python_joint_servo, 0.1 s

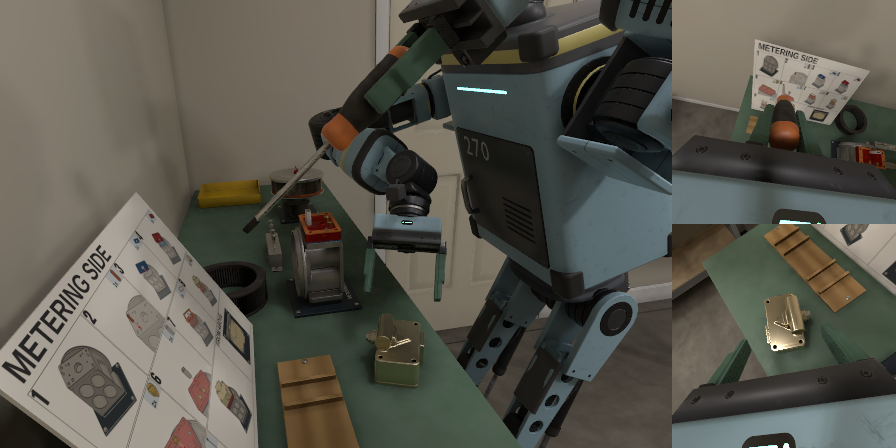R joints 92 6 -101 115 -144 58 56, 336 164 938, 29 61 -74, 91 -41 1, 99. L joints 137 80 -84 129 -100 83 50, 443 363 1253, 73 0 -68, 0 -100 0, 29. Torso joints 476. Base. Camera 556 735 1276, -19 -92 -35, -98 21 -3
right.servo_j([1.612, 0.108, -1.761, 2.005, -2.505, 1.010, 0.986])
right.gripper.move(0.099)
left.servo_j([2.383, 1.402, -1.469, 2.258, -1.742, 1.449, 0.868])
left.gripper.move(0.029)
torso.move(0.476)
base.move(0.000, 0.000, 0.000)

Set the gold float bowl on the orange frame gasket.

right.servo_j([1.609, 0.092, -1.779, 1.975, -2.514, 0.989, 0.994])
left.servo_j([2.380, 1.403, -1.471, 2.258, -1.744, 1.446, 0.868])
left.gripper.move(0.011)
